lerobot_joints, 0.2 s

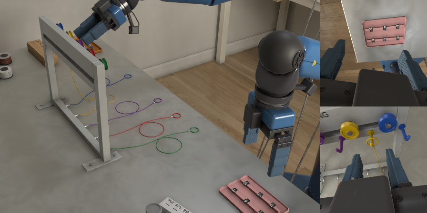R joints 1 20 79 24 -41 -27, 745 -167 226, 84 25 -48, 29 -96 0, 42. L joints 24 15 99 0 -114 -24, 475 393 181, 0 0 -100, 0 -100 0, 94. Torso joints 786. Camera 875 980 733, -25 -80 -55, -96 29 1
{"right_j1.pos": 0.9, "right_j2.pos": 19.8, "right_j3.pos": 79.1, "right_j4.pos": 24.0, "right_j5.pos": -41.2, "right_j6.pos": -27.2, "right_grip.pos": 45, "left_j1.pos": 24.2, "left_j2.pos": 14.8, "left_j3.pos": 99.4, "left_j4.pos": 0.0, "left_j5.pos": -114.2, "left_j6.pos": -24.2, "left_grip.pos": 100, "t1.pos": 785.8}

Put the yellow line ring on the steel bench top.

{"right_j1.pos": 1.0, "right_j2.pos": 20.1, "right_j3.pos": 77.8, "right_j4.pos": 25.9, "right_j5.pos": -39.4, "right_j6.pos": -29.3, "right_grip.pos": 45, "left_j1.pos": 24.2, "left_j2.pos": 14.8, "left_j3.pos": 99.4, "left_j4.pos": 0.0, "left_j5.pos": -114.2, "left_j6.pos": -24.2, "left_grip.pos": 100, "t1.pos": 785.8}
